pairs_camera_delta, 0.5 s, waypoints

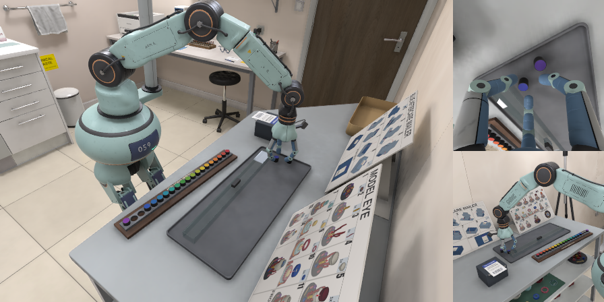R 204 18 958, -4 81 58, -6 58 -81, 42, tips 0 -29 146, 25 14 146, -25 15 147. Base. Camera 604, 2 -81 -58

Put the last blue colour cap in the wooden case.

position x=+1 y=+8 z=+6 rotation rx=+0.0 ry=+0.0 rz=-0.1 grip=-1 thumb thumb_x=+0 thumb_y=+5 thumb_z=+1 index index_x=+5 index_y=+3 index_z=+0 middle middle_x=+4 middle_y=-3 middle_z=+1 | base forward=+0 left=+0 turn_left=+0.0
